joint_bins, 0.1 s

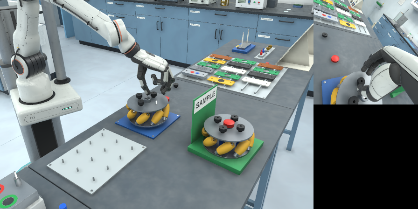R joints -31 14 102 28 44 -76, 526 406 121, 2 3 -100, 34 94 4, 43, tips 22 36 176, 34 100 178, 9 99 178, -14 57 92, -30 56 83. Torso joints 464. Camera 1399 -117 616, -75 45 -48, 53 85 -2

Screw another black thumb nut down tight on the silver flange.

129 132 122 124 138 119 54 128 128 128 128 128 128 128 128 128 128 128 127 127 127 127 128
